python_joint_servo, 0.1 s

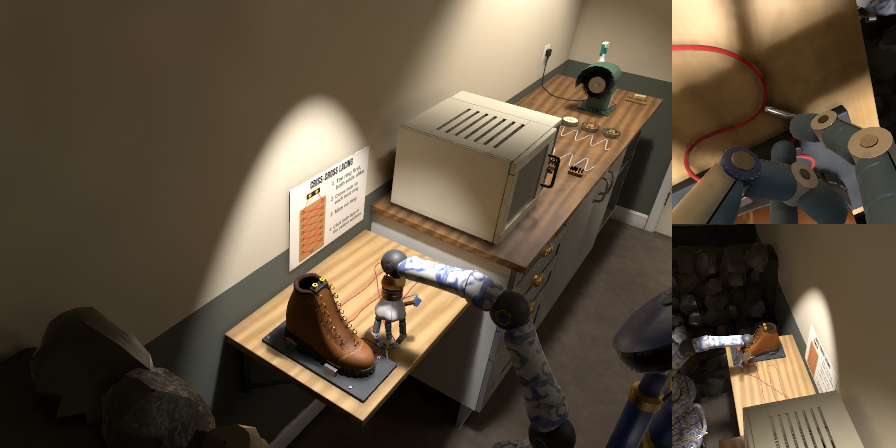R joints 22 29 17 71 2 89 -124, 539 -55 839, -10 18 -98, -44 87 21, 20, tips 0 28 101, 12 7 147, -11 7 146. Torso joints 257. Base. Camera 121 1125 2038, 38 -75 -54, -87 -48 5
arm.servo_j([0.384, 0.500, 0.293, 1.235, 0.033, 1.549, -2.161])
arm.gripper.move(0.020)
arm.move_thumb(0.000, 0.028, 0.101)
arm.move_index(0.012, 0.007, 0.147)
arm.move_middle(-0.011, 0.007, 0.146)
torso.move(0.257)
base.move(0.000, 0.000, 0.000)

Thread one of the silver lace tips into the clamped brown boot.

arm.servo_j([0.383, 0.498, 0.293, 1.236, 0.033, 1.548, -2.160])
arm.gripper.move(0.023)
arm.move_thumb(0.000, 0.027, 0.099)
arm.move_index(0.014, 0.008, 0.147)
arm.move_middle(-0.013, 0.008, 0.146)
